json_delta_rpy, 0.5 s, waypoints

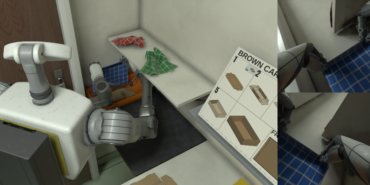R 808 45 218, 53 75 -39, 22 32 92, 0, tips 17 43 136, 26 56 136, 6 54 135, -11 52 132. L 667 162 216, 63 57 -53, -39 -36 -84, 0, tips 17 -43 135, 25 -54 136, 6 -52 135, -11 -51 131. Base. Camera -462 -523 1108, 72 27 -64, 34 -94 -1

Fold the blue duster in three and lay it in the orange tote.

{"right": {"position": {"x": -11.9, "y": -14.5, "z": -14.7}, "rotation": {"roll": -4.1, "pitch": 3.2, "yaw": -0.1}, "thumb": {"thumb_x": 2.9, "thumb_y": 20.3, "thumb_z": -7.2}, "index": {"index_x": -3.3, "index_y": -12.4, "index_z": -4.0}, "middle": {"middle_x": 0.3, "middle_y": -4.1, "middle_z": -1.8}, "ring": {"ring_x": 0.0, "ring_y": 0.3, "ring_z": 0.0}}, "left": {"position": {"x": -11.5, "y": -14.3, "z": -13.6}, "rotation": {"roll": -1.7, "pitch": 2.2, "yaw": -0.1}, "thumb": {"thumb_x": 2.0, "thumb_y": -18.1, "thumb_z": -7.0}, "index": {"index_x": -2.2, "index_y": 10.4, "index_z": -3.8}, "middle": {"middle_x": 0.2, "middle_y": 4.6, "middle_z": -2.1}, "ring": {"ring_x": 0.0, "ring_y": -0.6, "ring_z": 0.0}}}
